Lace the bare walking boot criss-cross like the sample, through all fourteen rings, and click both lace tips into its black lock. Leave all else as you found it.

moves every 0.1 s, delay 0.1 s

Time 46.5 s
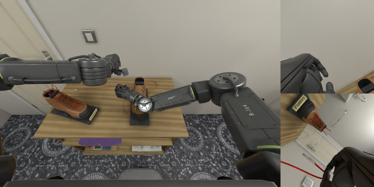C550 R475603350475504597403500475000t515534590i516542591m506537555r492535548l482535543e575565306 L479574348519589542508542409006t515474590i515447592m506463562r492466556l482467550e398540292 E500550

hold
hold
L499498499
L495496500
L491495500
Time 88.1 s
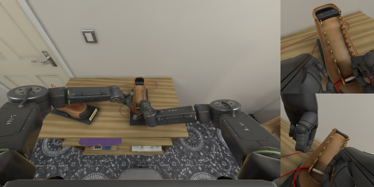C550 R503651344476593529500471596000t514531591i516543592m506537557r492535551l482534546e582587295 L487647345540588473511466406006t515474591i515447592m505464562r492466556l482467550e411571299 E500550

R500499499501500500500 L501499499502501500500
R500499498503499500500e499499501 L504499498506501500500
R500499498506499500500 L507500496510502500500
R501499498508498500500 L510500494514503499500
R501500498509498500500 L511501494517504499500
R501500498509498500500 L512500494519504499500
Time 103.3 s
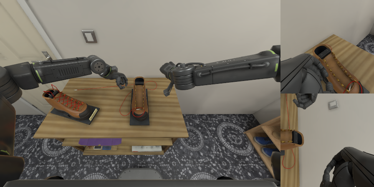C550 R539586354536580549442478579000t514532590i516542591m506537557r491535551l482534546e601528289 L481608351537584461465474410006t514474590i515447592m505463562r491467556l482467550e402549297 E500550

R536445507e527488465 L512491503499505489500
R536445507t500502500e524495468 L512492503499505489500
R537445507e520497471 L513492502498505489500
R537445507e515494473 L513492503498505489500
R536446507t501502499e511492476 L513492503498505489500
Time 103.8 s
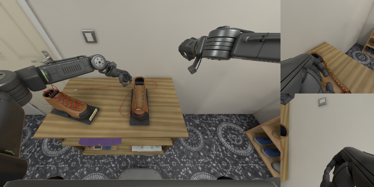C550 R556562357535580549442478578000t514532590i516542591m506537557r491535551l482534546e613523273 L487604353547576455453478414006t514474590i515447592m505463562r491467556l482467550e404555298 E500550

R536446507e508492480 L512493502498505488500
R536445507e505492484 L512493502498505488500
R536445507 L512493503498505488500
R536445507t500502499 L513493503498505489500
R536446507 L513493502498505489500
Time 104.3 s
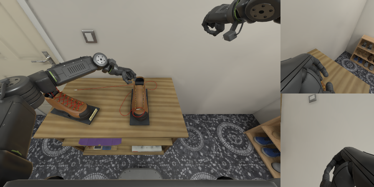C550 R572538361535580549442478578000t515533590i516542591m506537557r491535551l482534546e616519264 L493601355556565448443485419006t514474590i515447592m505463562r491467556l482467550e408562300 E500550

R536445507 L513492502498505489500
R536446506e492487501 L512492503498504489500
R535446506e489485504 L512493502498504489500
R535445506e485483508 L511493502498504489500
R535445507e481482513 L511494502499504490500
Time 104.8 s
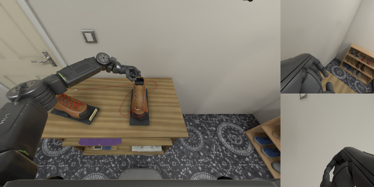C550 R589514364535580549442478578000t514533590i516542591m506537557r491535551l482534546e614515263 L499598356562553442435492424006t514474590i515447592m505463562r491467556l482467550e414568302 E500550

R534446507e477481517 L509494502499504491500
R532451506e473480518 L507495501499503493500
R527458505e470480519 L506496500499503494500
R520468503501500499500t500501499 L504497500499502496500
R512478501 L503497499499501497500
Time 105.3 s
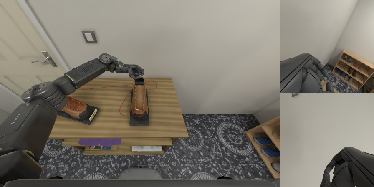C550 R603492367535580549442478578000t514533590i516542591m506537557r491535551l482534546e604506269 L503595357564544437431499428006t514474590i515447592m505463562r491467556l482467550e420572304 E500550

R506489500 L501498499500500498500
hold
Ri501499499 L500499499
R499499498
hold
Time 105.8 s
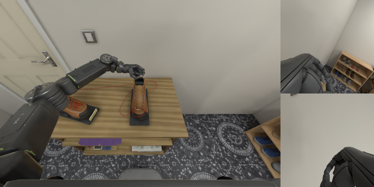C550 R606488368535580549442478578000t514532590i517542591m506537557r491535551l482534546e599504272 L504595357565543437430500428006t514474590i515447592m505463562r491467556l482467550e422573304 E500550

Ri500498499
Rt501502500 L499499498
R497500498
R496500497
hold
Rt500502499
hold
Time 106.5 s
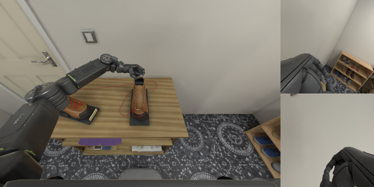C550 R606488368535580549442478578000t515532590i517542591m506537557r491535551l482534546e599504272 L504595357565543437430500428006t514474590i515447592m505463562r491467556l482467550e422573304 E500550

hold
R492510496499500501500 L496501498500499502500
R485522494498499501500t500499500i499502500m500500502r500500501l501500501 L493503497501498505500
R478536491497498501500t500495500i499508500m500500504r500500502l501499502 L490505496501497507500
R473545489497497501500t500494501i498510500m500500502l501498503e525517484 L489506495502496509500
R470551488496497501500t500495500m500500502r500500502l500499502 L488508495502495510500
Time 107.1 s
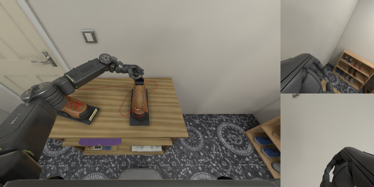C550 R602495367535581548441479578000t514531590i516545591m506537559r491535552l482533547e605507268 L503596357564546439432497427006t514474590i515447592m505463562r491467556l482467550e419571303 E500550

R467554488495497502500t500497500m499500502 L487508495502495511500
R466555489495496502500i500502500r500500502l500500501 L485509495502495512500
R466556489495496502500m500500502e513516495 L485510495502495513500
R467556489495496502500l500501501e511514496 L485509495503494513500
R467555488495497502500r500499501 L485509494503494513500
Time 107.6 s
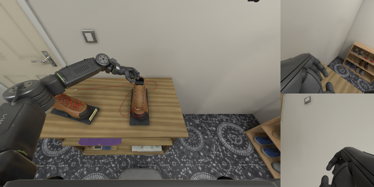C550 R588519362531584544438483576006t514526590i515553591m505537562r491535554l482532549e614515263 L497600355559559445439488422006t514474590i515447592m505463562r491467556l482467550e412567301 E500550

R467555488495497502500 L485509494503494513500
R467555488495497502500 L485510494502494513500
R467555489494497502500e501509507 L485510495502494513500
R467555489495497502500e499507508 L486510495502495513500
R467555489495496502500e497506511 L485510495502495513500
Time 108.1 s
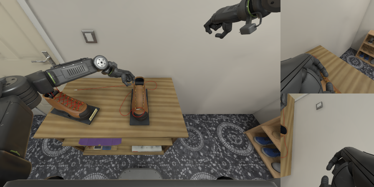C550 R573544358527588539435487575006t514526590i515553591m505537562r491534555l482533550e617521263 L490606354551572453450480416006t514474590i515447592m505463562r491467556l482467550e406560299 E500550

R467555488495497502500e498512515 L486510494503494513500
R467554488495498503500e497515518 L486510494503494513500
R466553488495500505500 L486510494503494512500
R465552488496503509500 L487512494502494511500
R463551488495506512500 L489514494502493510500
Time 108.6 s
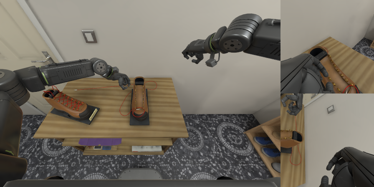C550 R558569353522592533433490574006t514526590i515553591m505537562r491534555l482533550e617526269 L484611352540583460462475411006t514474590i515447592m505463562r491467556l482467550e404553298 E500550

R462550488495509514500 L491517493503492509500
R462549488495511515500 L493519493503491507500
R461549487496512516500 L495523492504490505500
R461549487496512517500 L497526491504489503500
R461549487496512517500e484536527 L500529490505489501500
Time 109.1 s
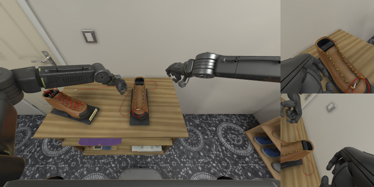C550 R541592348507597524447483583006t514526590i515553591m506537562r491534555l482533550e612535280 L480619350534589469477475406006t514474590i515447592m505463562r491467556l482467550e403551297 E500550

R461550487495511517500e483540525 L502530489504489499500
R462550487495511517500e481542524 L504528490504490499500
R462550487495512517500e479548520 L504527491504491498500e501514500
R462549487496512517500e477550517 L506524493504493499500e504521500
R463549488496511516500 L508522494503494499500e506522501
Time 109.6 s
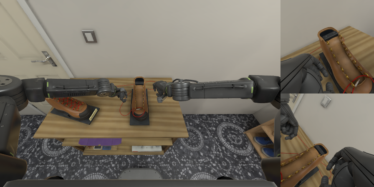C550 R523615343486597518468478592006t514526590i515553591m506537562r491534555l482533550e605552291 L481632347538590480493482402006t514474590i515447592m505463562r491467556l482467550e403558296 E500550

R466546490497510514500 L509520495
R471543492497508512500 L509518495501497499500
R478538496498506508500 L509516496
R484534499 L508512497
R489527502500502502500e484519502 L508509498
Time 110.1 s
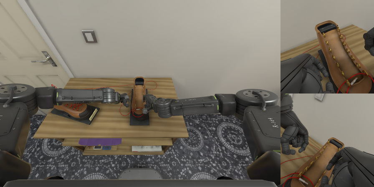C550 R508636339468594516486479597006t514526590i515553591m505537562r491534555l482533550e595574294 L484642345540590485499484401006t514474590i515447592m505463562r491467556l482467550e405567297 E500550

R491522502 L506507498
R494516501 L504505498
R497510501 L503504498
R499505500
L502501499
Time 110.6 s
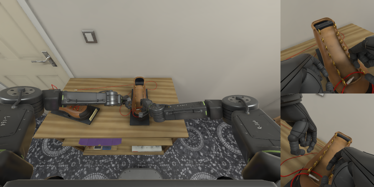C550 R504646341467593516488479597006t514526590i515553591m505537562r491534555l482533550e589581295 L487645344540590485499484401006t514474590i515447592m505463562r491467556l482467550e407570297 E500550

hold
hold
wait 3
R501499500
R502499500
hold
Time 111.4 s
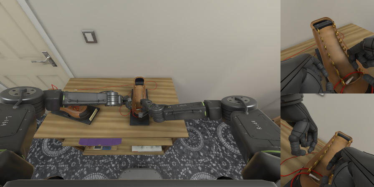C550 R504646341467593516488479597006t514526590i515553591m505537562r491534555l482533550e589581295 L487646344540590485499484401006t514474590i515447592m505463562r491467556l482467550e408570297 E500550

hold
hold
R498497498499499496500 L496500497501499498500
R496495497497498491500 L491501496503498496500
R493492496496497486500 L487502495504498494500
R491491496495497483500e476477520 L485502495504498493500
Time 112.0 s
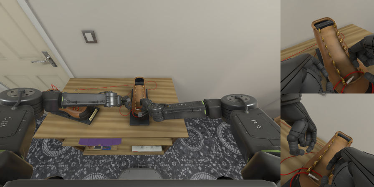C550 R503646341471595515486481597006t514526590i515553591m505537562r491534555l482533550e588580296 L486646344542590487500485401006t514474590i515447592m505463562r491467556l482467550e406571296 E500550

R490490495494497481500e471476521 L483502495505498492500
R490490495494497479500e467476520 L481503494505497491500
R490490495493496479500e465477518 L481505493506497490500
R490490494493495479500e465478515 L481506493506496490500
R489492494494494480500e465482512 L482508492507496490500
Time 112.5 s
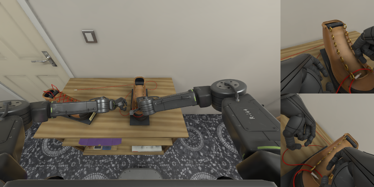C550 R500642339499600505478495597006t514526590i515553591m505537562r491534555l482533550e576569305 L479647343554584495502493400006t514474590i515447592m505463562r491467556l482467550e397576287 E500550

R489495495495492481500e467486509 L482509493507496489500
R489499496496489483500e469489507 L484511492507497489500
R489502497496486485500 L486514492506497489500
R488504497496484487500 L488516492506496489500
R488505497496483488500 L490518492507496490500
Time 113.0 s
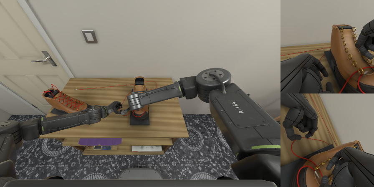C550 R496640337527596499465511593006t514526590i515553591m505537562r491534555l482533550e562563309 L471651340567574506507502400006t514474590i515447592m505463562r491467556l482467550e391586273 E500550

R488505496496482488500 L491519492507496490500
R488506496496482487500 L493519492506497491500
R488506496496482487500 L494518492505497492500
R488506496496483487500 L495517493504497493500
R489506496496483488500 L496513495504497495500
